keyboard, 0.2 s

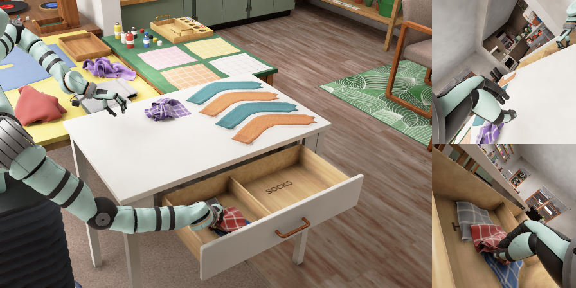R 22 1093 1178, 13 97 23, 46 -26 85, 0, tips 12 29 106, 16 41 105, 3 43 106. L -355 886 1559, 42 91 1, -91 42 -4, 23, tips 13 -22 104, 17 -57 106, 3 -57 105. Base. Camera 1853, 1 55 84, 100 -2 0

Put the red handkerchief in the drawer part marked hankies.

R> f1 s4 k1 x1
